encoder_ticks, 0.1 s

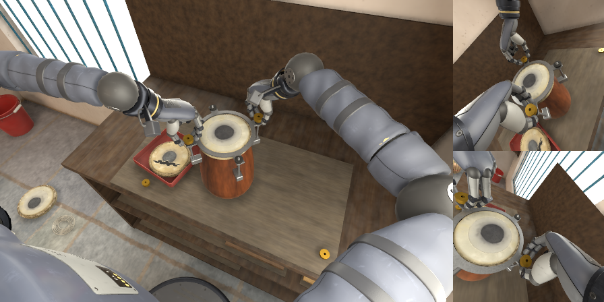R joints 90 33 -90 83 96 -54 -9, 614 -64 295, 0 -1 -100, 53 85 -1, 27, tips 15 26 125, 24 68 126, 6 67 126, -10 40 66, -21 39 58. L joints 95 46 -96 126 61 -63 57, 466 79 294, 0 0 -100, -85 52 0, 26, tips 16 -26 125, 24 -67 126, 6 -68 125, -10 -41 59, -21 -39 54. Torso joints 750. Base. Camera 143 -209 789, 53 29 -80, 43 -90 -4
3075,2418,1020,2992,3138,1439,1942,27,15,26,125,24,68,126,6,67,126,-10,40,66,-21,39,58,3126,2570,961,3484,2744,1327,2695,26,16,-26,125,24,-67,126,6,-68,125,-10,-41,59,-21,-39,54,750,0,0,2048

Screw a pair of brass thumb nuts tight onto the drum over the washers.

3011,2366,1129,2858,3262,1296,1576,27,15,26,125,23,68,126,6,67,125,-10,40,65,-21,39,59,3122,2497,966,3501,2668,1138,2994,26,16,-26,125,24,-67,126,6,-68,125,-10,-41,61,-21,-39,56,751,0,0,2048
